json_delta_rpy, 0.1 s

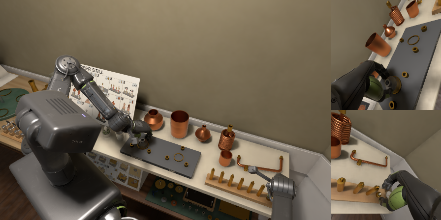R 583 -415 73, 1 0 -100, 100 1 1, 27, tips 15 25 124, 24 68 125, 7 68 125, -10 40 66, -21 39 60. L 424 162 63, 5 13 -99, -98 20 -2, 34, tips 15 -22 124, 24 -71 126, 6 -71 125, -10 -40 64, -22 -40 57. Base. Camera -34 -410 909, 55 51 -67, 68 -73 1

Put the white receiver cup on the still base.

{"right": {"grip": 0.29}, "left": {"position": {"x": 0.0, "y": 1.0, "z": 5.0}, "grip": 0.39, "thumb": {"thumb_x": -0.1, "thumb_y": 3.1, "thumb_z": 0.0}, "index": {"index_x": 0.0, "index_y": -2.9, "index_z": -1.0}, "middle": {"middle_x": 0.1, "middle_y": -2.3, "middle_z": 0.0}, "ring": {"ring_x": 0.0, "ring_y": 0.5, "ring_z": 1.0}}}
